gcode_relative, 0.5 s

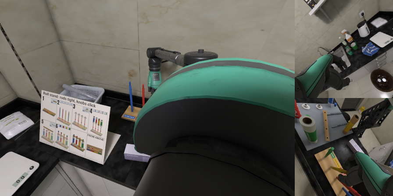R 294 -698 1023, 19 -29 -94, -51 79 -35, 11, tips 16 29 124, 15 66 125, 7 43 74, -10 40 66, -22 39 60. L 386 300 1253, -1 0 -100, -99 -14 1, 30, tips 15 -24 125, 24 -69 126, 6 -69 126, -10 -41 66, -21 -39 59. Base. Head -63 38. Camera 40 -77 1508, 35 -70 -62, -89 -45 0

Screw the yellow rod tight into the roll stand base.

T1 G91 G1 X0.0 Y0.6 Z0.2 A0.1 B0.0 C-3.7 S3.0
T1 M100 (thumb) -1.1 3.6 0.1
T1 M100 (index) 0.6 -8.4 0.9
T2 G91 G1 X0.0 Y0.0 Z0.0 A0.0 B0.0 C0.0 S29.8
